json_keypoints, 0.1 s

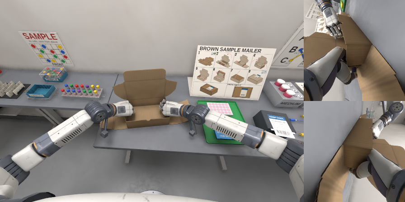R 574 -49 25, 77 18 -61, -18 98 6, 2, tips 15 36 124, 24 53 125, 4 54 124, -13 55 122, -28 55 110. L 538 169 16, 58 11 -80, -18 98 0, 0, tips 13 -33 108, 20 -47 105, 7 -47 64, -10 -44 55, -22 -42 51. Base. Head 3 50. Camera 123 4 619, 64 4 -77, 6 -100 0
{"right": {"points": [481.5, -71.0, 98.1, 576.1, -60.4, 24.2, 572.1, -38.4, 25.5], "thumb": [15.4, 35.9, 124.0], "index": [24.4, 52.5, 124.9], "middle": [4.1, 54.2, 124.5], "ring": [-12.5, 55.0, 121.8], "little": [-28.2, 55.2, 110.2]}, "left": {"points": [467.6, 155.9, 113.0, 535.9, 178.4, 16.4, 539.6, 158.8, 16.4], "thumb": [12.7, -33.2, 107.7], "index": [20.2, -46.9, 104.8], "middle": [6.5, -46.7, 63.7], "ring": [-10.0, -44.0, 55.1], "little": [-22.1, -41.8, 51.0]}, "base": [0.0, 0.0, 0.000], "head": [0.061, 0.878]}

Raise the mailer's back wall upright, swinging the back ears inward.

{"right": {"points": [479.3, -73.2, 97.8, 574.5, -64.5, 24.1, 569.8, -38.5, 25.8], "thumb": [15.4, 32.5, 124.0], "index": [25.4, 57.9, 124.9], "middle": [4.1, 58.0, 124.5], "ring": [-12.5, 59.9, 121.8], "little": [-28.2, 62.6, 110.2]}, "left": {"points": [470.0, 159.0, 103.3, 536.0, 179.5, 4.8, 539.7, 159.8, 5.1], "thumb": [18.3, -45.2, 100.8], "index": [20.8, -44.1, 102.2], "middle": [6.5, -45.5, 63.2], "ring": [-10.2, -43.6, 55.3], "little": [-21.4, -41.1, 51.0]}, "base": [0.0, -0.1, 0.000]}
